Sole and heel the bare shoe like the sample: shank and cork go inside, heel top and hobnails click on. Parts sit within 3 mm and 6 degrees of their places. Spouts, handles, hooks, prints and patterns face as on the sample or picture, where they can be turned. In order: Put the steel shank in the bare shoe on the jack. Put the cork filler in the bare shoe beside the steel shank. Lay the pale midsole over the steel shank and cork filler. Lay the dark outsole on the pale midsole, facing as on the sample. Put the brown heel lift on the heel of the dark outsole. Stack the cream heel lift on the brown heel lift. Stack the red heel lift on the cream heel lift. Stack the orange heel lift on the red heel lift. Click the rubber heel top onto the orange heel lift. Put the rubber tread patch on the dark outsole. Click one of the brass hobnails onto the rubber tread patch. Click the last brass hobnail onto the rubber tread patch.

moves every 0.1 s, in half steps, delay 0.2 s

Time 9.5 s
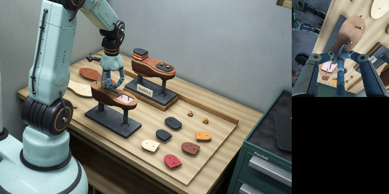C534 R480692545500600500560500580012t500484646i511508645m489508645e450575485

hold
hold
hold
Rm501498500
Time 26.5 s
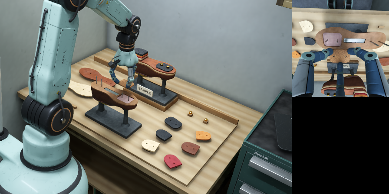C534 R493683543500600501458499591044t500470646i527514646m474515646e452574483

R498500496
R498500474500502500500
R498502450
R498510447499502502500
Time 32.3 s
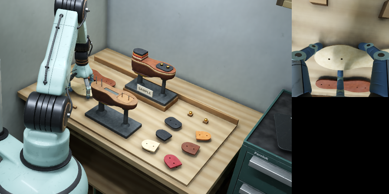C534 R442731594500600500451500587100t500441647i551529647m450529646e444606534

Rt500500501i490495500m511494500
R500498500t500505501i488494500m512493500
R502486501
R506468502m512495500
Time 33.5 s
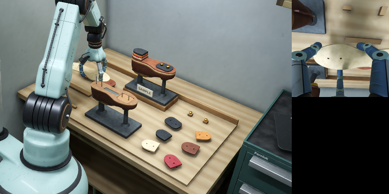C534 R462701586500600501455500589099t500439648i549526647m451526647e451589515

R570430434499506502500
R567436427497506501500
R561446418498506499500
R550458410498504499500
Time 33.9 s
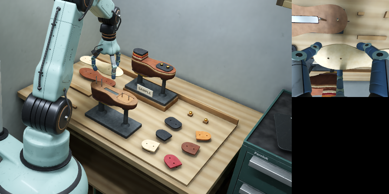C534 R477685571499600501459499591099t500439648i549526647m451526647e453580499

R530478418i489498500
R511496435498502499500
R501504464
Rm512496499
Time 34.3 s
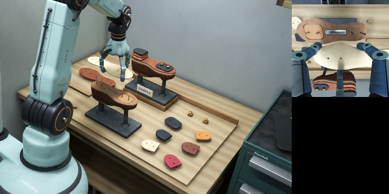C534 R484680554500600501461499592099t500439648i549527647m451526647e451575486

hold
hold
R509500477
R516498453500498500500
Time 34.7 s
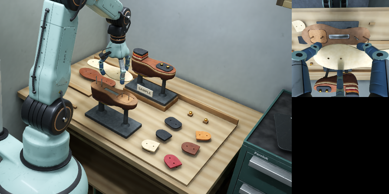C534 R484680553500600500461500592099t500439648i549527647m451526647e451575485

R519500440
R519504440500498500500
R519510445
R516516453500498500500
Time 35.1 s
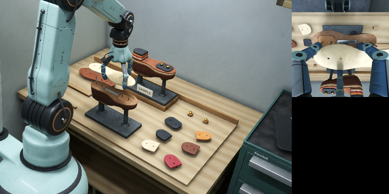C534 R488681541500600501460499592099t500439648i549527647m451527647e448573479

R508518471
R502516489
R501516498
R500516500
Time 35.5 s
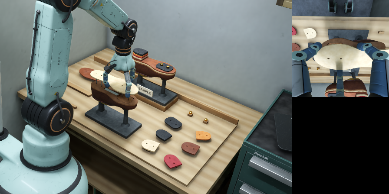C534 R490684535500600501459499591099t500439648i549527647m451527647e447573477

R500520500
R500522500
R500526500
R500528500m513496500
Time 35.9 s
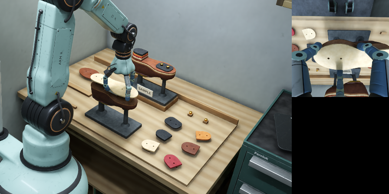C534 R490688535500600501459500591099t500439648i549527647m451527647e449573479

R500528500
R500526500
R500516500
hold
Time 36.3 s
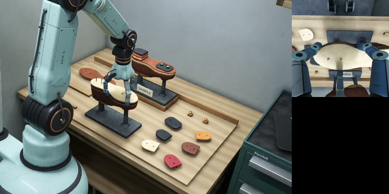C534 R490695535500600500459500591099t500439648i549527647m452527647e452574482

hold
Rt500503500i492498500m509497500
Rt500501500i497499500m503499500
Rt500499500i501500500m499500500
Rt500496500i503502500m498501500
Rt500494500i504503500m496502500
Rt500490499i511508500m488508500
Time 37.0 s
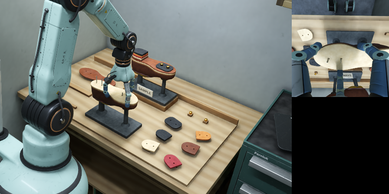C534 R491695535500600501459500591102t500438648i551528647m449528647e452574483

Rt500494499i509506500
Rm493505499
hold
Rm501500500
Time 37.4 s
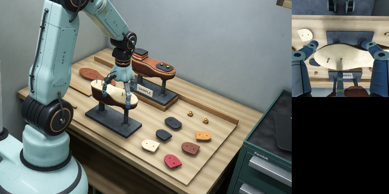C534 R490695535500600501459500591123t500430647i560534647m439535647e452574483

hold
hold
R499496502
R498470503
R495440511
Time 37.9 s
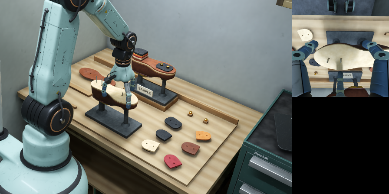C534 R490695535500600501459500591123t500430647i560534647m439535647e452574482

R483424539
R468426571
R457450594498502499500
R451480610
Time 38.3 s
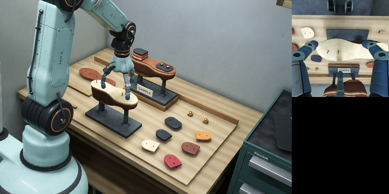C534 R488682540500600501459499591123t500430647i560534647m440535647e448573479

R448504615502502501500
R448518615502504501500
R447530612
R449538608502502501500
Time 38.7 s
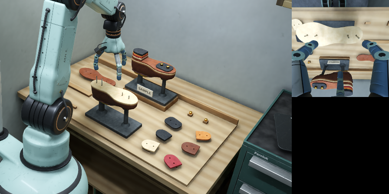C534 R477678564501600500461501592123t500430647i560534647m440535647e451578493

R449544608502502501500
R451550610502504501500
R452554605
R453560604502502501500
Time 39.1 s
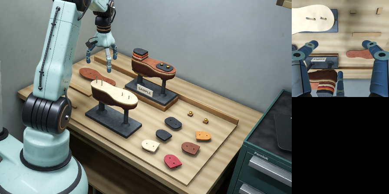C534 R465686587501600499463501593123t500430647i560534647m440535647e451588513

R455564600
R456568599503502502500
R456574596504504501500
R459580591
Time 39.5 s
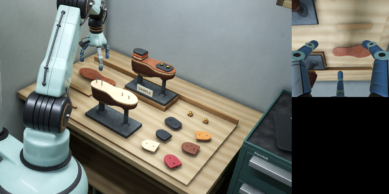C534 R455699609500600499464501593123t500430647i560534647m440535647e448605533

R462588583502502501500
R469592573
R479584551
R488568528
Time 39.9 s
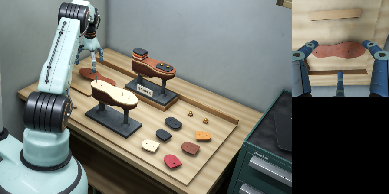C534 R446716628500600499466501594123t500430647i560534647m440535647e443630548

R496538512
R501514503
hold
hold
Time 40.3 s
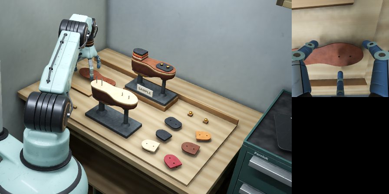C534 R443727634500600500466500594123t500430647i560534647m440535647e442639551

R502516501t500506500i496498500m505497500
R500530500t500512500i490495500m510494500
R500522500m510494500
Rt500508500i491495500m510494500
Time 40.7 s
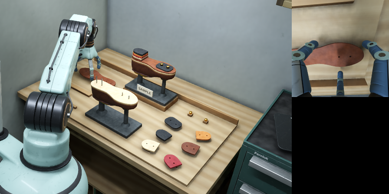C534 R443728634500600500466500594121t500431647i560534647m440534647e442639551

Rt500505500i497498500m504498500
Rt500492500i501500500m499500500
Rt500496500i496498500m505497500
R500498500t500501501i491495500m510494500
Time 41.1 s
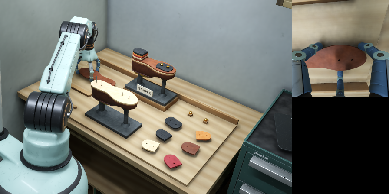C534 R443731634500600500466500594102t500440647i551529647m449529647e442641552

R500482500500502500500t500507501i488494500m513493500
R501462496500506500500
R505434482501526498500
R512408462501548498500i490497500
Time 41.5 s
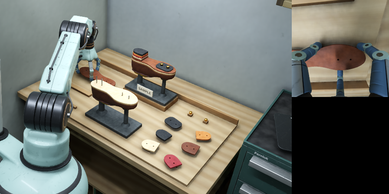C534 R443727634500600500468500595099t500439647i549526647m451527647e442638551

R515400440500568500500
R521406424497582501500i490498500
R524416417498592499500
R524426412500596500500
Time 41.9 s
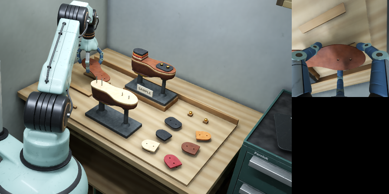C534 R447707622500600501516499599099t500439648i549526647m451527647e444615540

R523434414500596500500
R523440414497596501500
R523446414497596501500i490498500
R523450414497598501500
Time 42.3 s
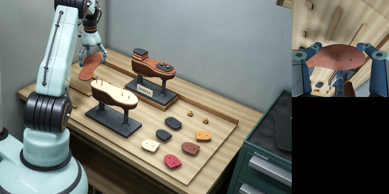C534 R452693603500600501577499564099t500439648i549526647m451527647e447595523

R524454412498596499500i490499500
R524456412498596499500
R525458411500596500500m512495500
R526460406500596500500
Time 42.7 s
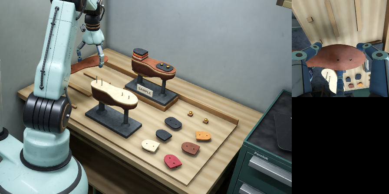C534 R457683584500600501600500496099t500439648i548527647m450527647e448583506

R528462396497596501500
R528468388497594501500
R531482385498586499500
R531498388498576499500i490498500m513495500
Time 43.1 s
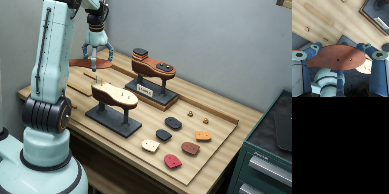C534 R463675562500600501572500431099t500439648i548527647m450528647e447574485

R522520418497556501500
R514536451497534501500
R506528480498516499500
R502512494
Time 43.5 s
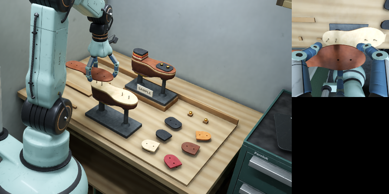C534 R468678543500600500536500407099t500439648i548527647m450528647e444572473

R500502500500500500500
Ri490499500
R504498501
R526498494
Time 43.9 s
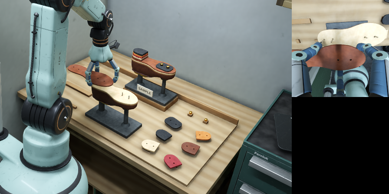C534 R468680543500600500534500406099t500439648i548527647m450528647e445572473

R550498488502498501500
R563500485t499503500
R569502484502498501500
R569506484503498502500
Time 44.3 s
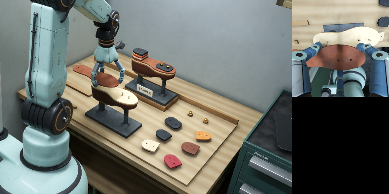C534 R478680541499600501535501406099t500440648i548528647m450528647e445572474

R566512485t499503500
R553516486502498501500t499503500
R536520491t499503500
R517518497t499503500
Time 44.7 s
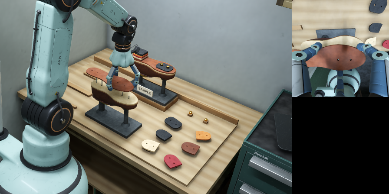C534 R491682538497600503536503407099t500439647i548528647m450528647e448573478

R506518499t499503500
R500518500t499503500
R500518500t499503500
R500524500t499503500
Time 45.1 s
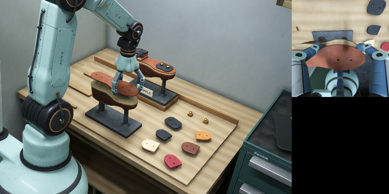C534 R494686537498600503536503407099t500439647i548528647m450528647e451574480

R500530500t499503500m514495500
R498530499t499503500
R500526500t499503500
R500518500t499503500m513495499
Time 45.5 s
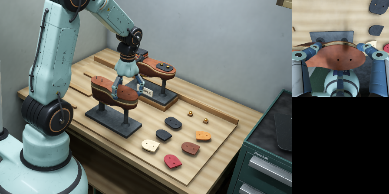C534 R494692537498600503536503407099t500439647i548528647m451528647e453575483

Rt499503500
Rt499503500
Rt499503500
Rt499502500i492499500m509496500
Rt500501500i497500500m503499500
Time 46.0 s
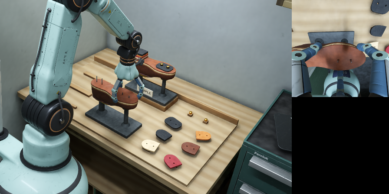C534 R494694537498600503536503407099t500439647i548528647m451528647e454575484

Rt500499500i501501500m499501500
R498500499t500497500i503502500m497502500
Rt500496500i503502500m497502500
Rm497502500
Rt500498500
hold
